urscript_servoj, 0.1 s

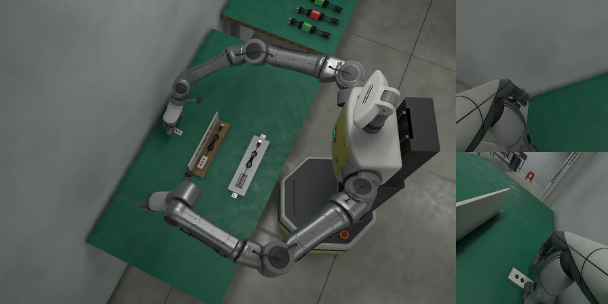R joints 77 39 -99 43 -30 42 108, 805 -149 37, 5 2 -100, 47 88 4, 17, tips 16 27 122, 17 74 123, 6 47 80, -11 43 71. L joints 88 62 -69 70 -100 68 -151, 775 276 298, 0 0 -100, -100 0 0, 104, tips 9 10 133, 25 -112 135, 6 -113 135, -11 -113 131. Torso joints 674. Camera 505 637 1780, 3 -36 -93, -100 -4 -1
servoj([1.3454, 0.6756, -1.7343, 0.7581, -0.5261, 0.7386, 1.8912]) # right
rq_move(212) # right
set_thumb([0.016, 0.027, 0.122]) # right
set_index([0.017, 0.074, 0.123]) # right
set_middle([0.006, 0.047, 0.080]) # right
set_ring([-0.011, 0.043, 0.071]) # right
servoj([1.5444, 1.0835, -1.2042, 1.2191, -1.7404, 1.1848, -2.6305]) # left
rq_move(0) # left
set_thumb([0.009, 0.010, 0.133]) # left
set_index([0.025, -0.112, 0.135]) # left
set_middle([0.006, -0.113, 0.135]) # left
set_ring([-0.011, -0.113, 0.131]) # left
set_torso([0.674])

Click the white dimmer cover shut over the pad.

servoj([1.3197, 0.6559, -1.7282, 0.7318, -0.5192, 0.7333, 1.8667]) # right
rq_move(211) # right
set_ring([-0.011, 0.044, 0.071]) # right
